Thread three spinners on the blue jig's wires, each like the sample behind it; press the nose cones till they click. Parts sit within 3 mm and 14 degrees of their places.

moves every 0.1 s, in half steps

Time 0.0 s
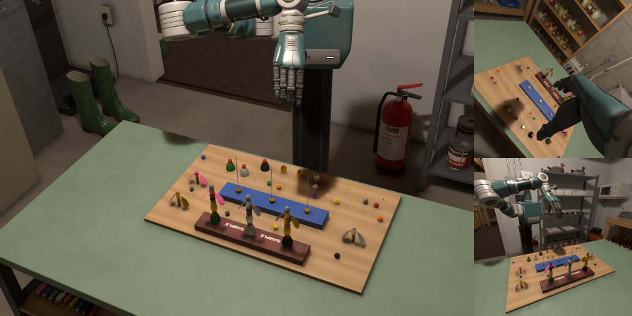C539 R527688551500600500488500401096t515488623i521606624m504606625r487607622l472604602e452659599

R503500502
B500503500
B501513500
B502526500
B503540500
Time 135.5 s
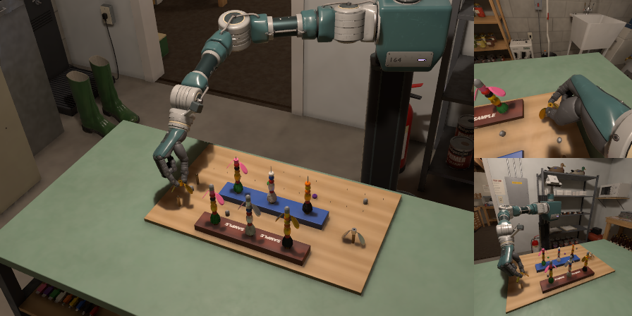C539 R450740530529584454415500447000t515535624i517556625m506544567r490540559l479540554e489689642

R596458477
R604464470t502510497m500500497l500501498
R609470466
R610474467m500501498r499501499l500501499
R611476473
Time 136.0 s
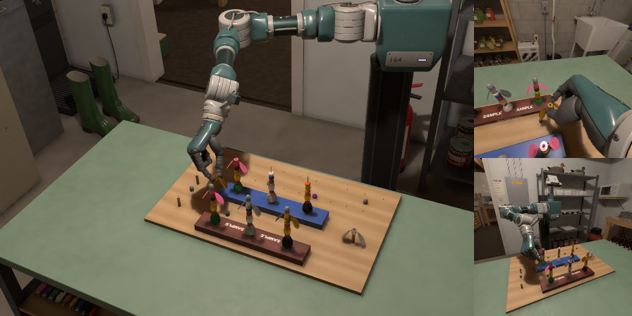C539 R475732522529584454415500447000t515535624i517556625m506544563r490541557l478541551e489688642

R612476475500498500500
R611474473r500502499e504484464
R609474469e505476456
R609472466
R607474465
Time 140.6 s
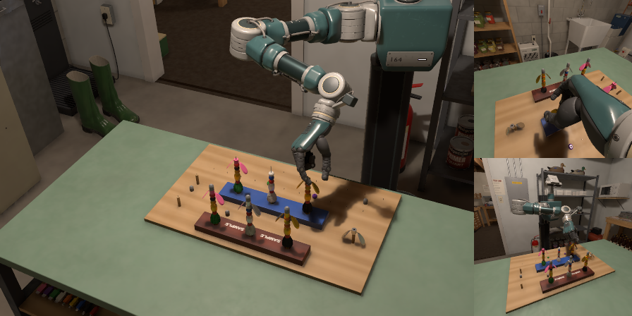C539 R536725508518585450407497463015t515526624i515569625m506544570r490541564l478539558e498678606

R574518446499484497500t500499500r500500502
R574532446499480497500m500500502r500500501
R564552446501476498500m500500502l501499501
R552566446499474497500
R539572456499476497500
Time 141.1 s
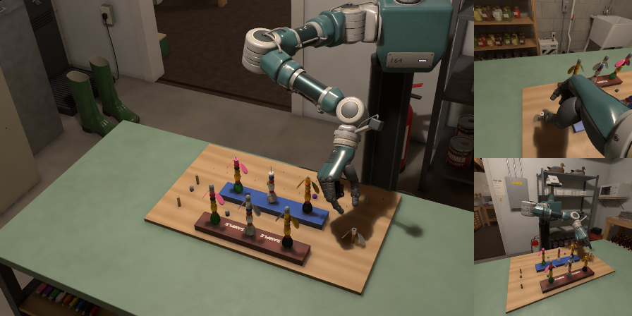C539 R553736494528584454415499447016t515525624i515569625m507544573r490540566l479539560e507681591

R527566470498480499500
R516552487500488500500
R507536497
R503518502
hold
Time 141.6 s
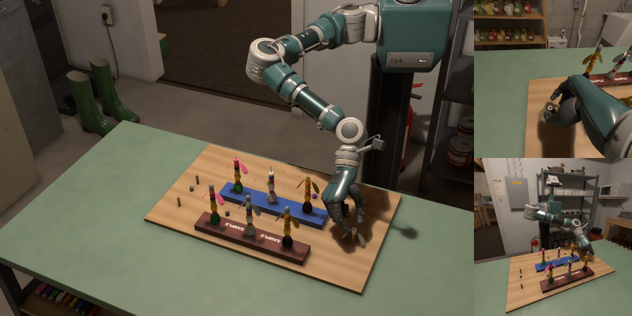C539 R557748490533584457420500439016t515525624i515569625m507544574r490540566l479539560e509687588

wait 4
R499500502
hold
hold
hold
R502510501t500502500i500498500
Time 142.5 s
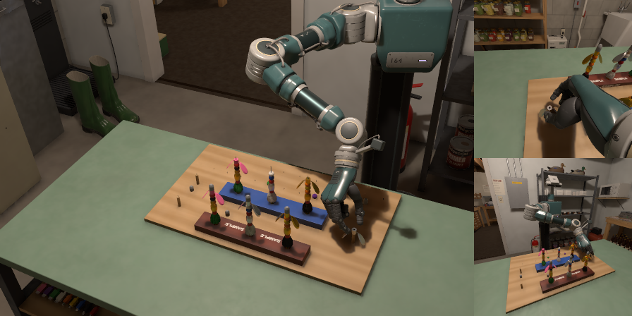C539 R556748490533584457420500439016t515525624i515569625m507544574r490540566l479539560e509687588

R502520501t500504500i500495500
R502520501
R503512502t500504500i500495500
Rt500504500i500495500
Ri500495500
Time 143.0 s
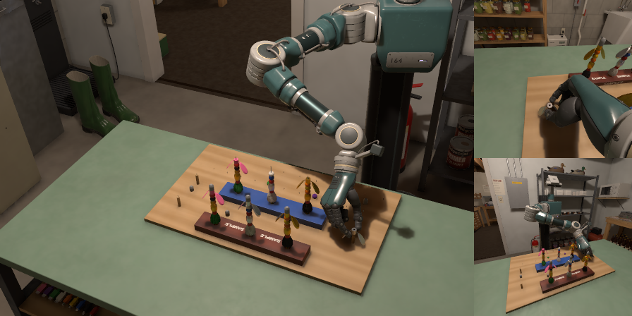C539 R556752490533584457420500439007t515531624i515562626m507544574r490540566l479539560e509689588

Rt500503500i501495500
Rt500503500i501495500
Rt500504500i501495500
R502496501t500501500i500498499
R502484501t500505499i500495498r500500499l500500499
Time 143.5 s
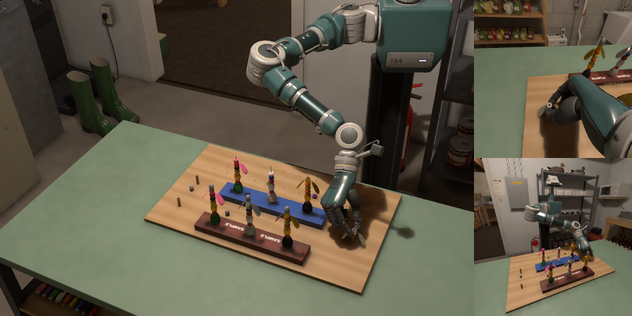C539 R556752490533584457420500439002t515533625i516557626m507544574r490540566l479539560e509689588

R502470501t501509497i501491496m500500497r500500497l500500497
R494450501500498500500t501511496i502489496l501500497e493470510
R481440504500496500500m500500497r500500497
R456436509499492502500t501511497i502489497m500500497r500500497l501501497
R435440519500492500500t501507498i501493498m500500497
